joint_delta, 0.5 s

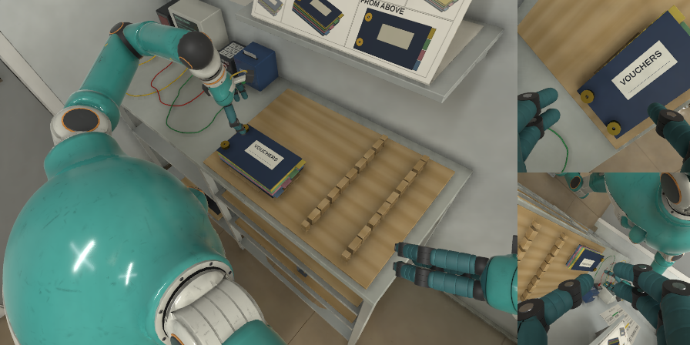R joints 2 88 58 100 -27 110 85, 287 -369 364, -14 79 -60, -65 38 66, 19, tips 0 -19 145, 12 18 146, -12 18 147. L joints 93 69 -46 136 -95 102 -47, 416 170 181, 27 0 -96, -65 -74 -18, 90, tips 0 54 145, 12 -54 146, -12 -53 146. Torso joints 399. Base. Camera 94 -389 786, 30 51 -81, 72 -67 -16

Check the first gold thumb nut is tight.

done
